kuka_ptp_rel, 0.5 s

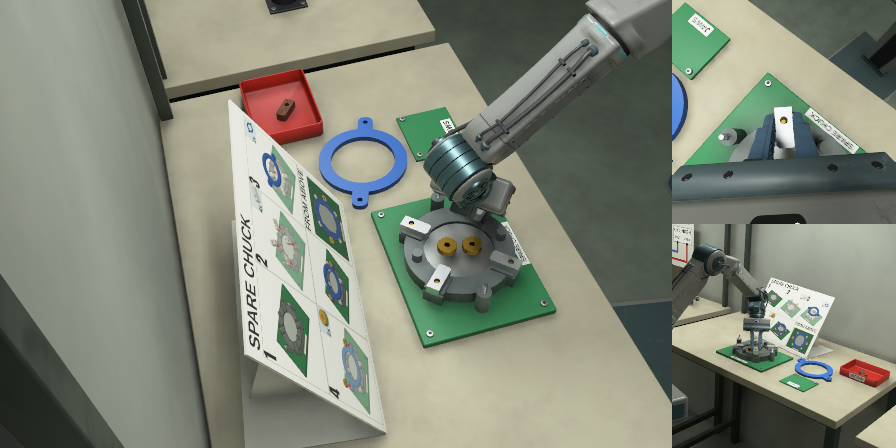R joints -3 39 11 90 -29 80 -30, 548 0 74, -31 -45 -84, -83 56 0, 19. Torso joints 482. Base. Camera 781 741 938, 0 -64 -77, -100 8 -6

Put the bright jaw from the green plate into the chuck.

PTP_REL {A1 -0.10, A2 0.77, A3 -0.09, A4 0.32, A5 -0.40, A6 -1.11, A7 0.15}
GRIP(0.4)
